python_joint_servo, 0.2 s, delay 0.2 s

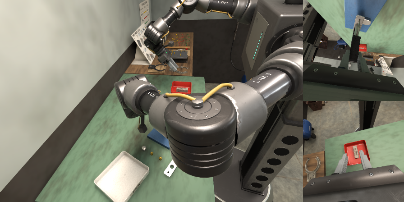R joints 106 -4 -146 69 -71 69 137, 482 -154 181, -64 -8 -77, -12 99 0, 36. L joints 90 58 -102 103 -52 41 36, 450 249 194, -24 -73 -64, 95 -31 0, 23. Torso joints 764. Camera 299 743 640, 29 -73 -62, -94 -32 -7
right.servo_j([1.854, -0.074, -2.542, 1.199, -1.232, 1.213, 2.399])
right.gripper.move(0.036)
left.servo_j([1.575, 1.019, -1.773, 1.804, -0.905, 0.714, 0.635])
left.gripper.move(0.023)
torso.move(0.764)

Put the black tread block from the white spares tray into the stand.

left.servo_j([1.479, 0.990, -1.798, 1.746, -0.857, 0.675, 0.562])
left.gripper.move(0.001)
